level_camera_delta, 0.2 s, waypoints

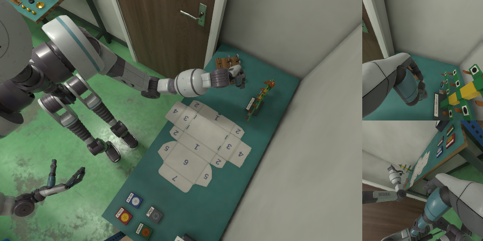R -595 1098 143, 25 3 97, 93 26 -25, 119, tips 21 -14 152, 30 130 154, 6 130 155. L 345 1023 596, 61 78 -17, -12 -12 -99, 0, tips 24 -43 133, 27 -72 135, 9 -55 79. Base. Camera 1183, 0 94 34, 100 0 0

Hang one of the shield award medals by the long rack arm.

R500500500500500500500t500500500i500500500m500500500 L505532453501511485499t501496497i501505498 B500500500
